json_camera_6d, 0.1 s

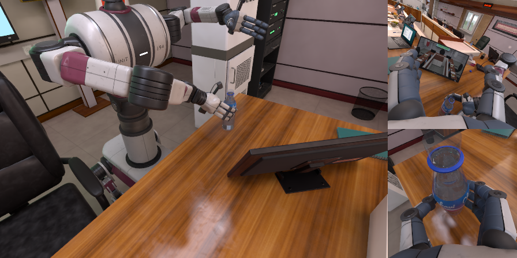R 155 -86 942, 81 26 53, 32 57 -76, 52, tips 0 -36 145, 23 32 147, 0 34 147, -23 31 147. L 207 -394 813, 28 63 -73, -93 -1 -36, 126, tips 0 76 145, 23 -74 147, 0 -74 147, -23 -74 147. Camera 611, -4 -79 -61
{"right": {"position": [0.155, -0.086, 0.942], "rotation": [0.502, -0.781, -0.373, 0.315, 0.566, -0.762], "gripper": 0.052, "thumb": [0.000, -0.036, 0.145], "index": [0.023, 0.032, 0.147], "middle": [0.000, 0.034, 0.147], "ring": [-0.023, 0.031, 0.147]}, "left": {"position": [0.207, -0.394, 0.813], "rotation": [0.234, -0.778, -0.583, -0.931, -0.007, -0.364], "gripper": 0.126, "thumb": [0.000, 0.076, 0.145], "index": [0.023, -0.074, 0.147], "middle": [0.000, -0.074, 0.147], "ring": [-0.023, -0.074, 0.147]}}

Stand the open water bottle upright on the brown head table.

{"right": {"position": [0.154, -0.086, 0.942], "rotation": [0.501, -0.781, -0.373, 0.315, 0.566, -0.761], "gripper": 0.037, "thumb": [0.000, -0.030, 0.144], "index": [0.023, 0.031, 0.147], "middle": [0.000, 0.033, 0.147], "ring": [-0.023, 0.030, 0.147]}, "left": {"position": [0.207, -0.394, 0.813], "rotation": [0.234, -0.778, -0.583, -0.931, -0.007, -0.364], "gripper": 0.126, "thumb": [0.000, 0.076, 0.145], "index": [0.023, -0.074, 0.147], "middle": [0.000, -0.074, 0.147], "ring": [-0.023, -0.074, 0.147]}}
